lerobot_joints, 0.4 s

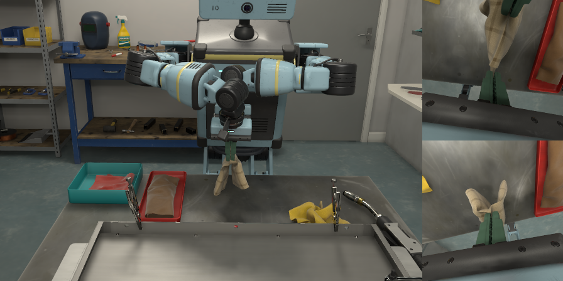R joints 123 15 -102 82 -65 89 66, 474 -42 163, -26 0 -97, -3 -100 0, 2. L joints 118 8 -91 113 -92 89 -78, 363 -37 163, 14 0 -99, -4 -100 0, 3. Torso joints 447. Base. Camera 1623 -62 659, -93 -3 -36, -4 100 1
{"right_j1.pos": 122.5, "right_j2.pos": 14.8, "right_j3.pos": -101.7, "right_j4.pos": 82.2, "right_j5.pos": -64.7, "right_j6.pos": 88.9, "right_j7.pos": 66.4, "right_grip.pos": 2, "left_j1.pos": 118.4, "left_j2.pos": 8.1, "left_j3.pos": -90.9, "left_j4.pos": 112.8, "left_j5.pos": -91.9, "left_j6.pos": 89.4, "left_j7.pos": -77.7, "left_grip.pos": 2, "t1.pos": 446.8, "forward.pos": 0.0, "left.pos": 0.0, "turn_left.pos": 0.0}

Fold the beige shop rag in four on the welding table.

{"right_j1.pos": 121.5, "right_j2.pos": 6.1, "right_j3.pos": -100.5, "right_j4.pos": 75.9, "right_j5.pos": -64.3, "right_j6.pos": 88.6, "right_j7.pos": 68.1, "right_grip.pos": 0, "left_j1.pos": 118.7, "left_j2.pos": 17.2, "left_j3.pos": -91.2, "left_j4.pos": 122.9, "left_j5.pos": -93.1, "left_j6.pos": 90.3, "left_j7.pos": -76.0, "left_grip.pos": 5, "t1.pos": 447.0, "forward.pos": 0.0, "left.pos": 0.0, "turn_left.pos": 0.0}
